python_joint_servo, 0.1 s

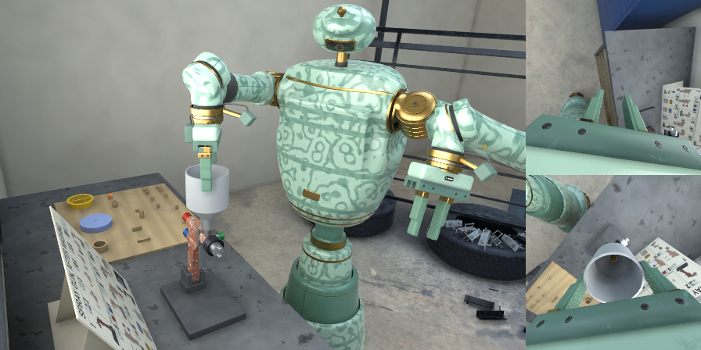R joints 102 -5 -75 39 132 -131 -37, 572 -6 372, 0 2 -100, 77 63 1, 91. L joints 48 80 -26 121 -137 114 -132, 415 405 331, 34 0 -94, 72 -64 26, 34. Torso joints 402. Base. Camera 1148 577 708, -74 -56 -37, -62 78 4
right.servo_j([1.774, -0.093, -1.304, 0.672, 2.303, -2.290, -0.650])
right.gripper.move(0.091)
left.servo_j([0.832, 1.392, -0.450, 2.117, -2.382, 1.994, -2.308])
left.gripper.move(0.034)
torso.move(0.402)
base.move(0.000, 0.000, 0.000)

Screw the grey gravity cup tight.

right.servo_j([1.825, -0.088, -1.433, 0.658, 2.391, -2.237, -0.240])
right.gripper.move(0.081)
left.servo_j([0.844, 1.388, -0.453, 2.119, -2.389, 2.007, -2.311])
torso.move(0.401)
